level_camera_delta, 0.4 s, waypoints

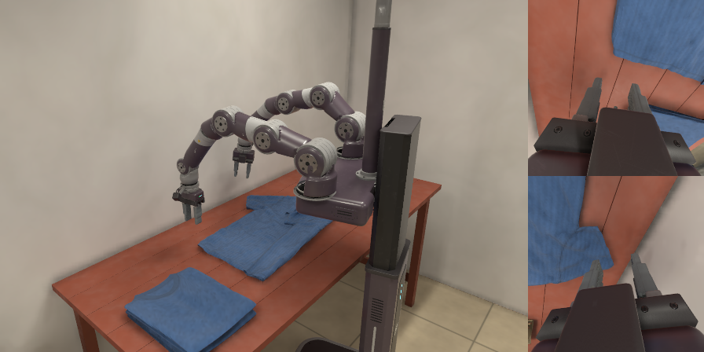R -117 711 1781, -13 99 7, -98 -14 11, 46. L -288 741 1399, 0 100 -1, 83 -1 -56, 44. Base. Camera 1690, -1 38 93, 100 2 0

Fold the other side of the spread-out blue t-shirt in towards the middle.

R525511533496500492500 L512497537500507500500 B501500500
